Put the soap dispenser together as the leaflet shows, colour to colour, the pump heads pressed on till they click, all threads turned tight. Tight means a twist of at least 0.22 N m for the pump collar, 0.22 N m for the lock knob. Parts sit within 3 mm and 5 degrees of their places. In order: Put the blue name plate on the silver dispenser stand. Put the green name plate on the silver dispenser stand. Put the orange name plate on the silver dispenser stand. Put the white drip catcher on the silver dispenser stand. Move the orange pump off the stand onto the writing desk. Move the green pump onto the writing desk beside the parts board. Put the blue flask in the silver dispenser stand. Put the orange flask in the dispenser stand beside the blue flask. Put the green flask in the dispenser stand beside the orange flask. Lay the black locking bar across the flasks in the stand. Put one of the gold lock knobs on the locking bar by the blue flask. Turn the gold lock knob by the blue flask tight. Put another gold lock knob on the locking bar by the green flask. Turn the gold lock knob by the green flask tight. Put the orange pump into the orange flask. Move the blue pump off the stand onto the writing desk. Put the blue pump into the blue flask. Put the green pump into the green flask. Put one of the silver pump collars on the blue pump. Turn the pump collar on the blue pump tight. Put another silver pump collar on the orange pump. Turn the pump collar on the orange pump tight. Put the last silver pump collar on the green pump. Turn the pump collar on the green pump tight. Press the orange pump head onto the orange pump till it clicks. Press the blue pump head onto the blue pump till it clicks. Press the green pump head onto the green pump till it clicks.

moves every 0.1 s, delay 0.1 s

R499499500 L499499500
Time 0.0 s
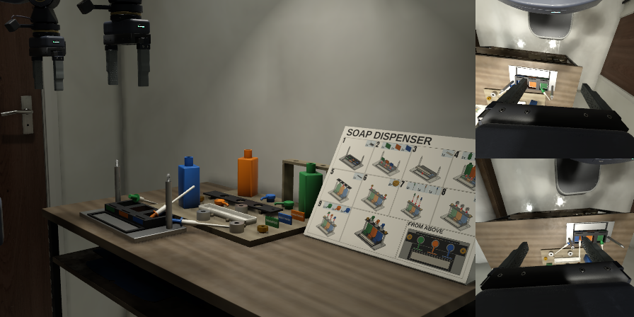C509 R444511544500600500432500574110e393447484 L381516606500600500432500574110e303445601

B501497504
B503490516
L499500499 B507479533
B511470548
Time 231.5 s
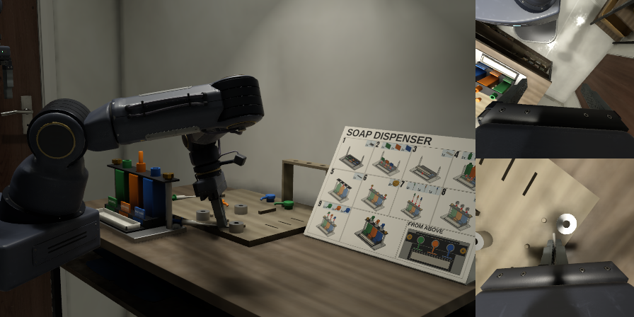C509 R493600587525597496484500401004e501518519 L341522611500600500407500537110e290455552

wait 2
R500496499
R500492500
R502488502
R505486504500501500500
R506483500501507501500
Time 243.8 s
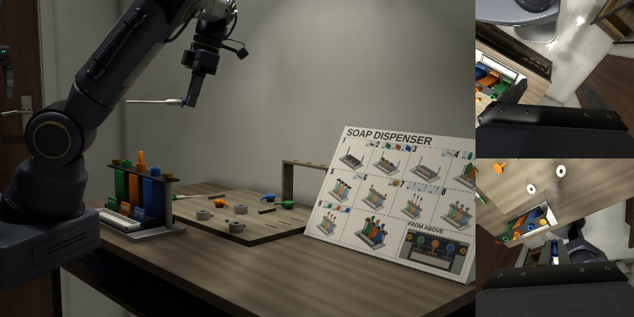C509 R473521577470595496527504404011e472468504 L341522611500600500407500537110e290455552

R489480508491538509500e492494504
R489490508489540511500e494495502
R488496508487541512500e496497502
R489498508485540513500e503502500
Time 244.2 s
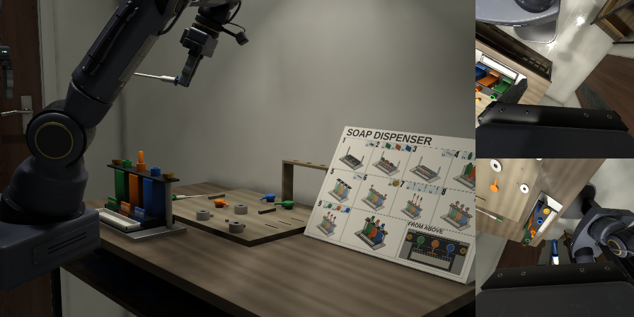C509 R468512581458591503475491404011e469465505 L341522611500600500407500537110e290455552

R488498509483539514500
R489498509482538515500e507505499
R488497508480538516500e504503499
R489498508479537517500e505504498
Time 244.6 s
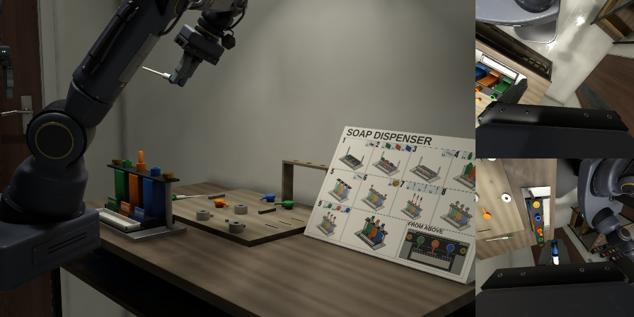C509 R464511585444582510433463436011e470466505 L341522611500600500407500537110e290455552

R489498508478536518500e505505498
R489497508477534518500e504504499
R488496508475533519500e506505499
R488497508474531519500
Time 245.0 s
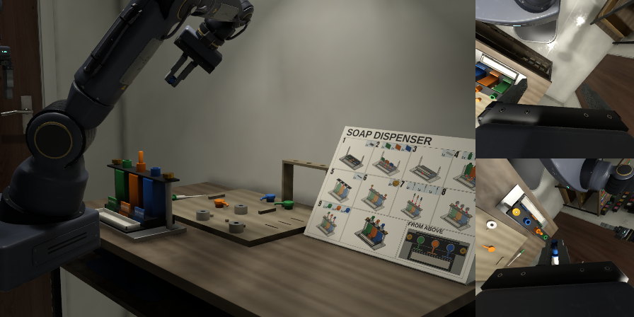C509 R460510588432571518427433490011e472468505 L341522611500600500407500537110e290455552

R489498508473530520500e507506499
R490497508472529521500e506505500
R490496508471527522500e506506500
R489496507470525522500e506506501
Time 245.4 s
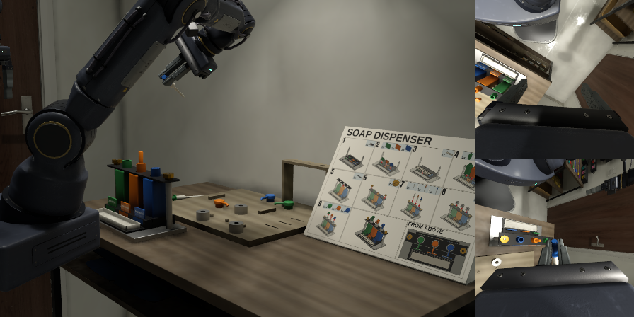C509 R455509592423558524456423546011e474470504 L341522611500600500407500537110e290455552

R489498508469523523500
R489500507469522523500e509508500
R489506508467520524500
R491514507468518524500e514514502
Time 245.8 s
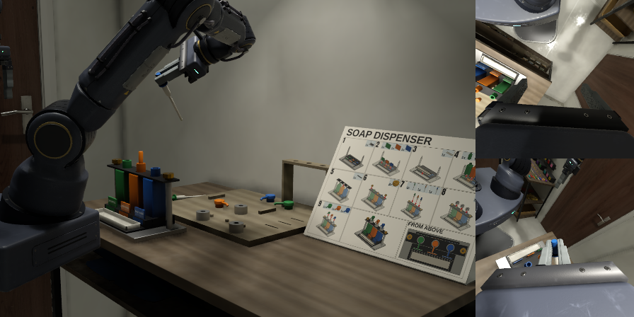C509 R451509596415544529500445584011e477472505 L341522611500600500407500537110e290455552

R491521507471515522500e516518502
R493526505475512518500e516518502
R495524503483507512500e515518502
R496520501490504507500e514518500
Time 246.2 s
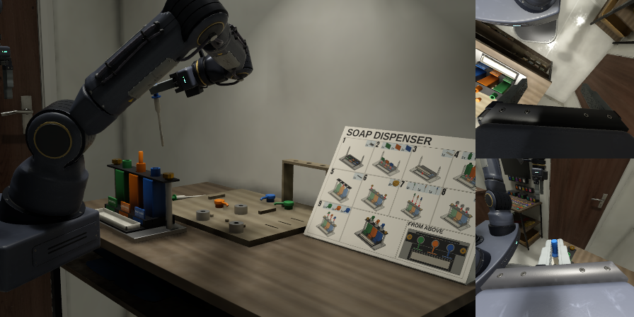C509 R448517599410529533531489594011e483479506 L341522611500600500407500537110e290455552

R498515500495502503500
R499510499
R499506499
R499504499
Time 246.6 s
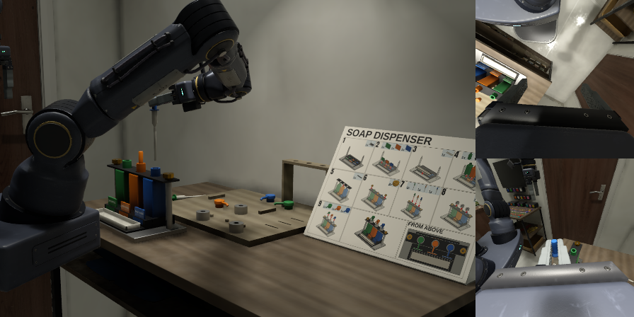C509 R447524599409526533535500594011e488485506 L341522611500600500407500537110e290455552

hold
hold
hold
hold
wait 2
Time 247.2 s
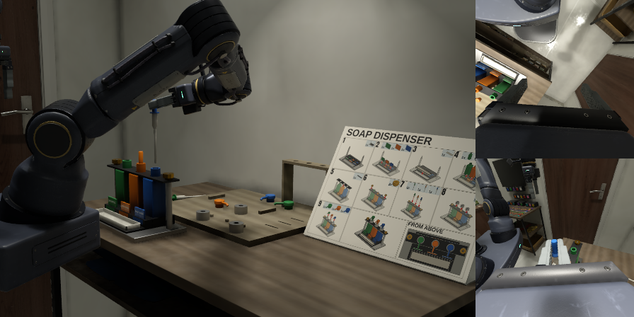C509 R447525599410526533535500594011e488485506 L341522611500600500407500537110e290455552

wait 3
R499503499
R499508498
R499517498
R499525498499500500500
R499532499
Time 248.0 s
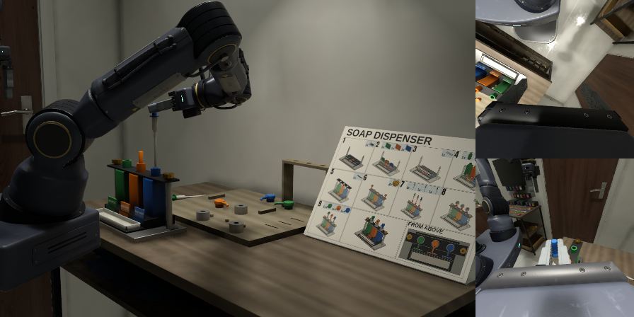C509 R447529599409526533535500594011e489487507 L341522611500600500407500537110e290455552

R499536499e515528501
R499536499e515530500
R499535499
R499530499
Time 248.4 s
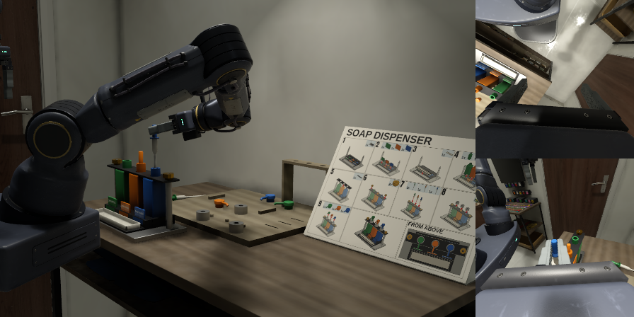C509 R447543599409526533534501594011e495497508 L341522611500600500407500537110e290455552

R499526500e508521501
R499521499e508523498
R500518499
R500514499
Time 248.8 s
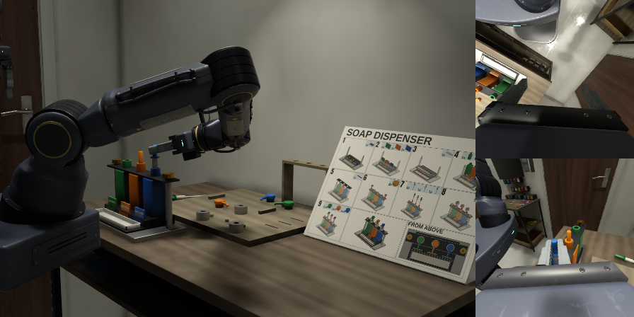C509 R447555599409526533534501594011e499507508 L341522611500600500407500537110e290455552

R499511500
R499507500
R500504499
R500501499
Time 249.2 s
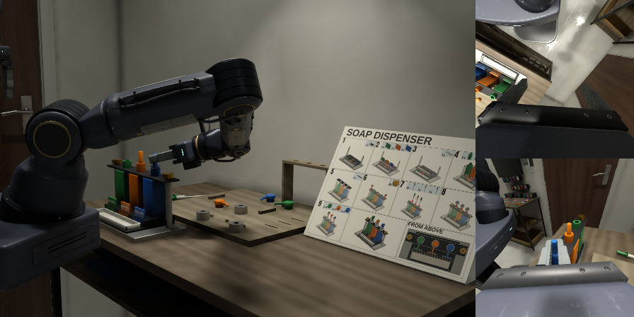C509 R447560599409527533534501594011e500511509 L341522611500600500407500537110e290455552

hold
hold
R499499499500500500510
hold
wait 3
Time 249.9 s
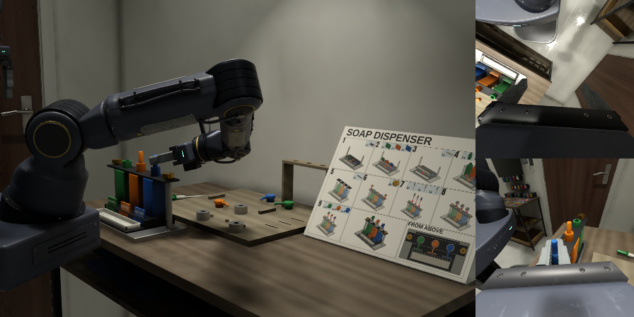C509 R447560599409527533534501594016e500511509 L341522611500600500407500537110e290455552

hold
hold
hold
R502498499
R506497497
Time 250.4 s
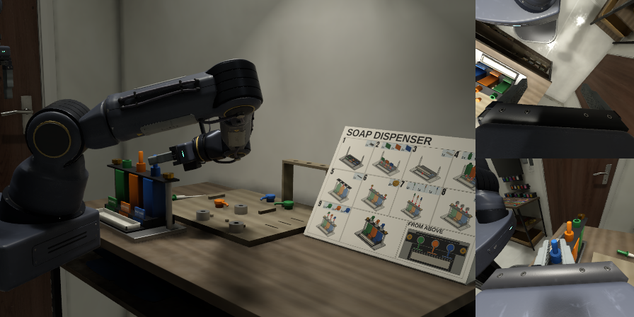C509 R447560599409527533534501594021e500511509 L341522611500600500407500537110e290455552

R512495495500501499500
R517493493500501498500
R519488494498502493500
R519484495495505487500
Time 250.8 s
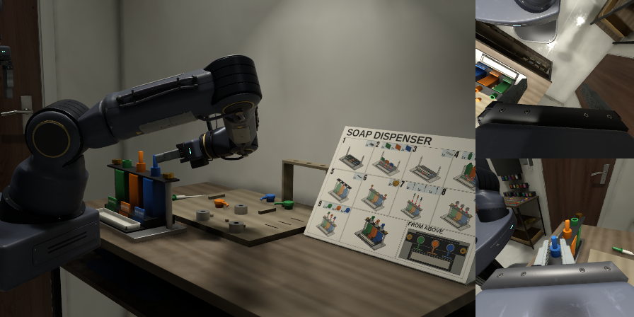C509 R453558597410529534536501593021e499509507 L341522611500600500407500537110e290455552

R515478499493509479500
R513473502491513472509
R510469505491516467500
R511467506492518464500
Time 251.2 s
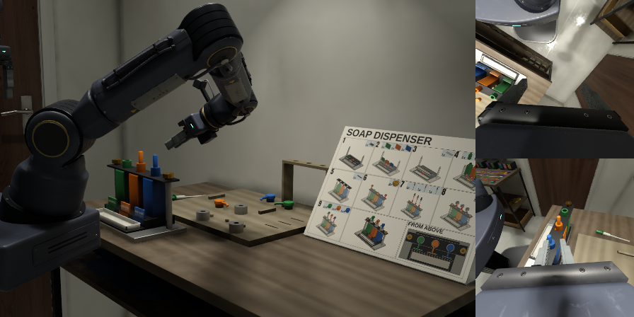C509 R460549597430559541548497587021e489488503 L341522611500600500407500537110e290455552

R511464506494520463500
R513463505496522464500
R513460505499522465500
R513458505501522465500e410468504
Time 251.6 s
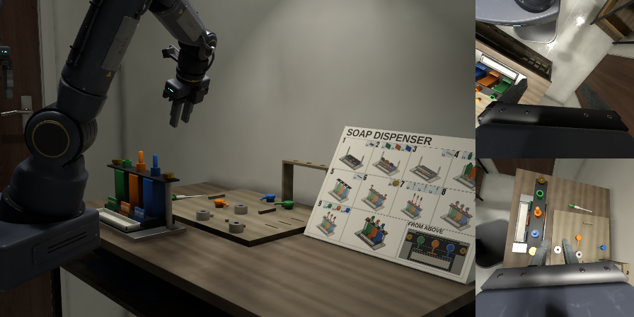C509 R465534600483586548565473571030e458458502 L341522611500600500407500537110e290455552

R513459505503522465500
R512463506504520466500
R507473511502513470500
R502488517498505475500
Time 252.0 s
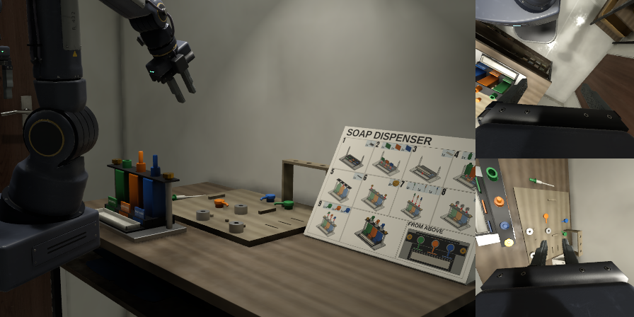C509 R470518603539578549561439550030e419448506 L341522611500600500407500537110e290455552

R496511525492496483500
R491527531486488489500
R488540536482483494500
R486545538480480497500
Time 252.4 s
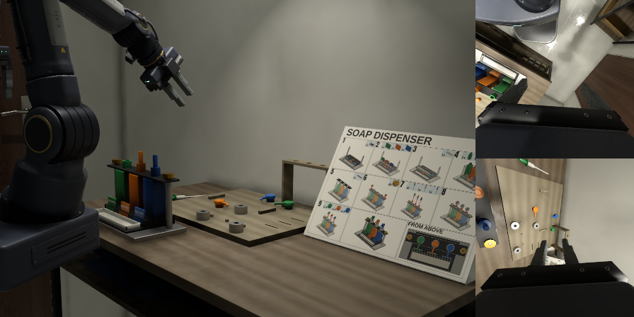C509 R468524614552574542541435564030e402450524 L341522611500600500407500537110e290455552

R485547538479478499500
R483548539479476500500
R483547539481476500500
R483546538482475501500
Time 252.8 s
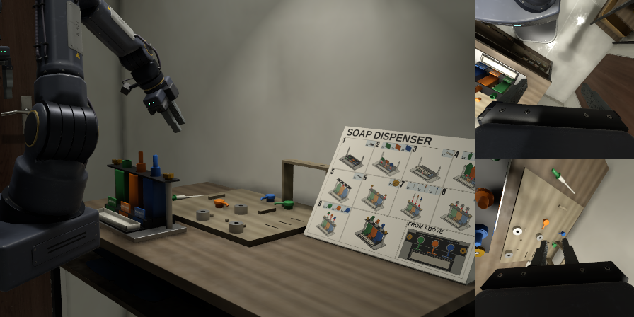C509 R461545630543584533516457589030e408455546 L341522611500600500407500537110e290455552

R483546539482474502500
R484545539483474502500
R484547539484474503500
R484547539485473503500
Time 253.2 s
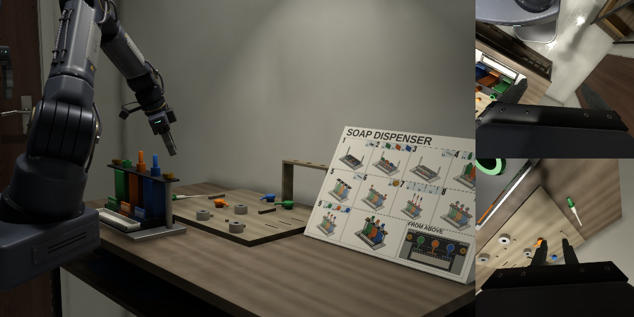C509 R454564647531592523483481597030e417467566 L341522611500600500407500537110e290455552

R485545537487474504500
R485544536488475504500
R490539529491481504500
R493534522494485503500
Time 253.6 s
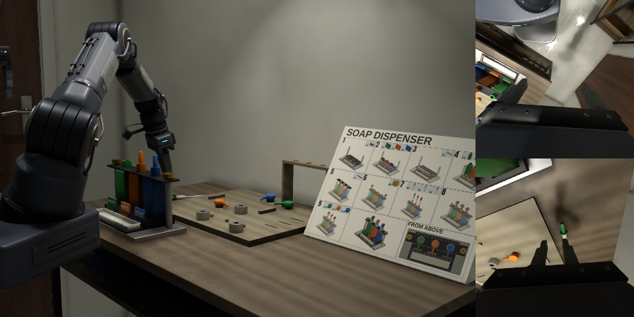C509 R448584662520597514450498587030e425487584 L341522611500600500407500537110e290455552

R497523512497491502500
R499515506499495501500
R500507502
hold
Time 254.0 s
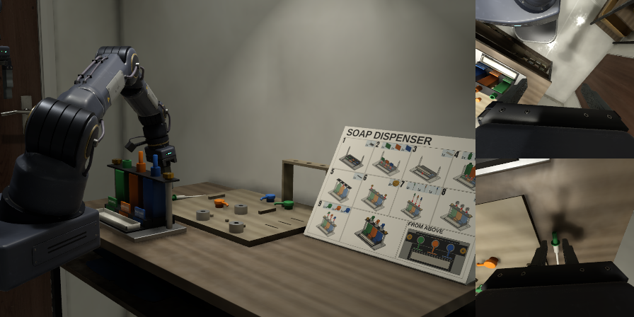C509 R447593667516598511441500581030e428501590 L341522611500600500407500537110e289455552

hold
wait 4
R501498499
hold
hold
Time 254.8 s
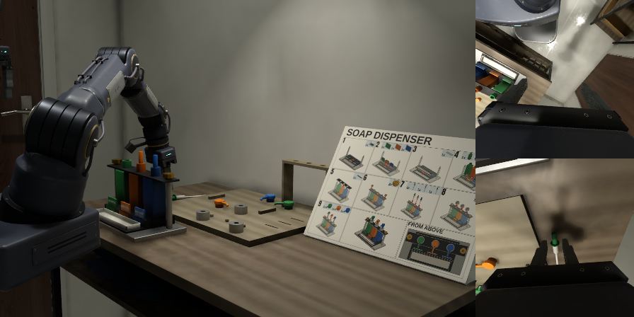C509 R447593667516598512441500581030e428501590 L341522611500600500407500537110e290455552

hold
R501504500
R502509500
R504516500
R504519501
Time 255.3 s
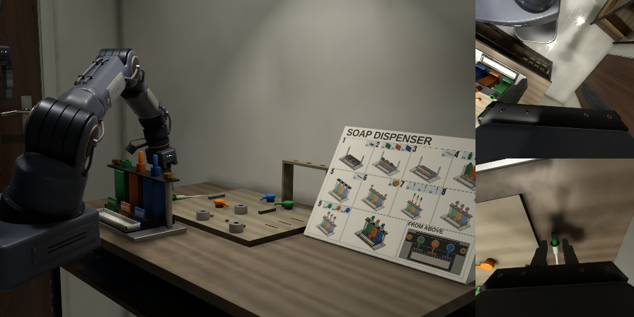C509 R448595667516598512441500581030e428503591 L341522611500600500407500537110e290455552

R504520501
R502515501500500500500
R502508500
hold
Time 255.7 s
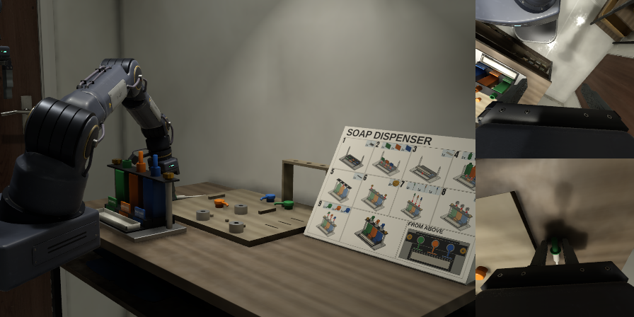C509 R449603668516598511441500581030e429508593 L341522611500600500407500537110e290455552

hold
R500499498500500500477
hold
R500499499
hold
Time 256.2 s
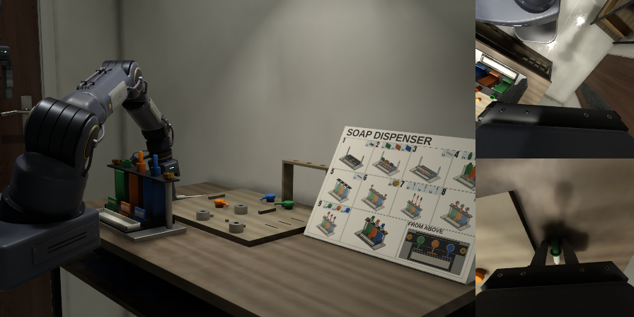C509 R449604668516598511441500581028e430509593 L341522611500600500407500537110e289455552

hold
hold
hold
R500499499500500500496
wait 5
R500496498
R499492497500500502500
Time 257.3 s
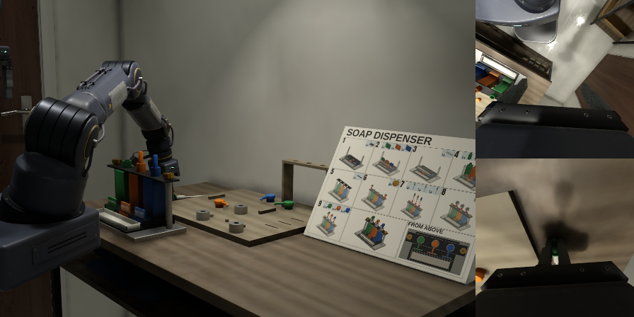C509 R449604668516598511441500581011e429509593 L341522611500600500407500537110e290455552

R496483494501502506500
R494474490501505511500
R490463483500507517500
R485455478499509523500
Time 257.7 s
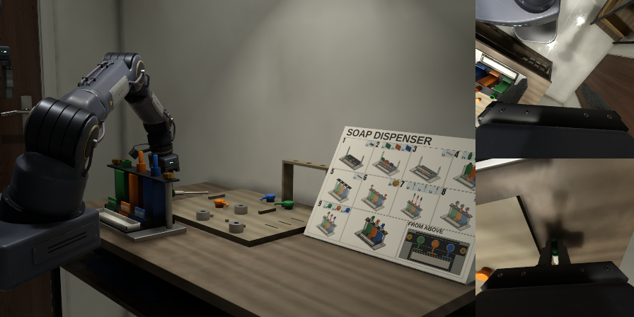C509 R448598666509599512444495583011e432503591 L341522611500600500407500537110e290455552

R482449474499511528500
R481447472497512530500
R481445470496512531500
R480444470494511532500
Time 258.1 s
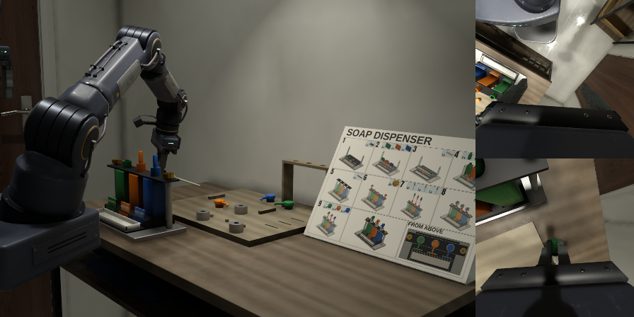C509 R441578657475596511461479590011e445488580 L341522611500600500407500537110e290455552

R480444470493511532500
R481443471492510532500
R481443471491509531500
R482442471490508531500
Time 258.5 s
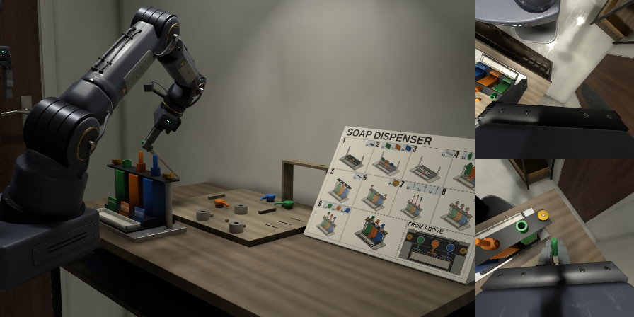C509 R433555645438578510487476596011e456480567 L341522611500600500407500537110e290455552

R483441470489507532500
R484445471489505530500
R487453475489504526500
R489464480491502521500
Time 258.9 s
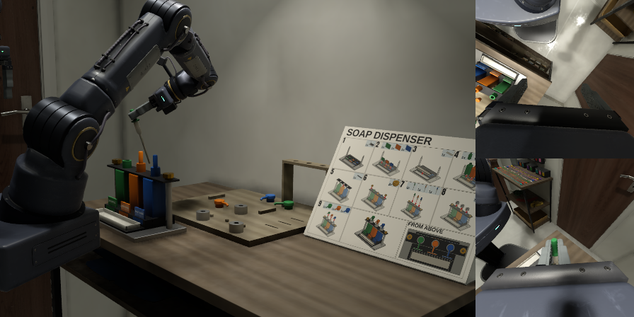C509 R426532634412547509504489599011e463476557 L341522611500600500407500537110e290455552

R493480487494501514500
R496493492497501508500
R498502496499500504500
R499506498
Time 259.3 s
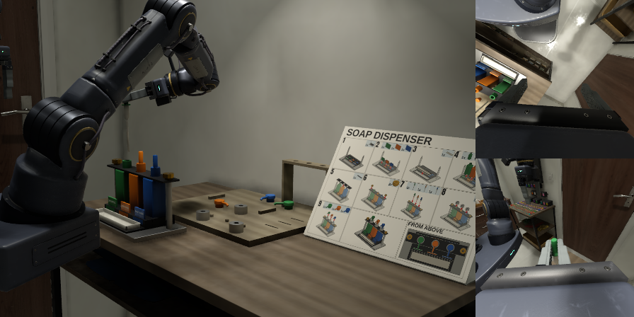C509 R423523628404527508508500600011e465475553 L341522611500600500407500537110e290455552

R500507499
R500504499
R500502499
hold
